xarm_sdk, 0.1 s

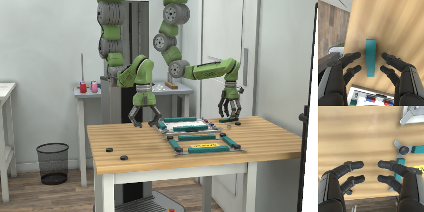R 481 -265 76, 4 2 -100, 42 90 4, 28, tips 18 -22 131, 18 22 130, -18 22 130, -18 -22 131. L 391 308 30, 0 0 -100, 100 -7 0, 47, tips 19 32 147, 18 -32 147, -18 -32 146, -18 32 146. Base. Camera 1862 -1165 509, -80 56 -20, 57 82 0
right.set_servo_cartesian([480.8, -265.3, 75.9, 178.0, 1.5, 154.8])
right.set_gripper_position(190)
right.move_thumb(18.5, -22.3, 130.8)
right.move_index(18.4, 22.0, 130.3)
right.move_middle(-18.4, 22.1, 130.4)
right.move_ring(-18.4, -22.3, 130.6)
left.set_servo_cartesian([391.4, 307.6, 30.1, -179.8, -0.1, 86.2])
left.set_gripper_position(320)
left.move_thumb(18.6, 31.8, 146.9)
left.move_index(18.4, -31.7, 146.9)
left.move_middle(-18.4, -32.0, 146.4)
left.move_ring(-18.4, 31.8, 146.5)
base.move(0.0, 0.0, 0.0)

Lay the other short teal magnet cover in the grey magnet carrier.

right.set_servo_cartesian([476.1, -328.9, 75.2, 179.0, 0.8, 147.3])
right.set_gripper_position(194)
right.move_thumb(18.5, -22.2, 130.8)
right.move_index(18.4, 22.2, 130.4)
right.move_middle(-18.4, 22.2, 130.3)
right.move_ring(-18.4, -22.8, 130.6)
left.set_servo_cartesian([391.3, 307.8, 30.1, -179.8, -0.1, 86.2])
left.set_gripper_position(325)
left.move_thumb(18.6, 32.0, 146.9)
left.move_index(18.4, -32.5, 146.9)
left.move_middle(-18.4, -32.3, 146.4)
left.move_ring(-18.4, 31.7, 146.5)
